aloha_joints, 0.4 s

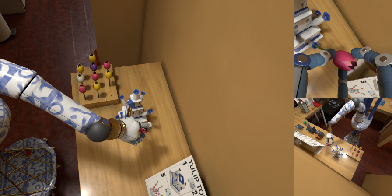R joints 6 51 -23 77 74 40 -9, 748 -137 992, 63 20 -75, 43 -89 13, 32, tips 0 -22 146, 21 12 147, -22 12 147. Torso joints 583. Base. Camera 619 -452 1794, 19 48 -86, 97 -22 9
[0.101, 0.885, -0.397, 1.343, 1.291, 0.696, -0.149, 0.22, 0.000, -0.022, 0.146, 0.021, 0.012, 0.147, -0.022, 0.012, 0.147, 0.583, 0.000, 0.000, 0.000]

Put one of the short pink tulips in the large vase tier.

[0.126, 0.924, -0.340, 1.362, 1.358, 0.661, -0.227, 0.12, 0.000, -0.019, 0.145, 0.017, 0.009, 0.144, -0.015, 0.009, 0.145, 0.583, 0.000, 0.000, 0.000]
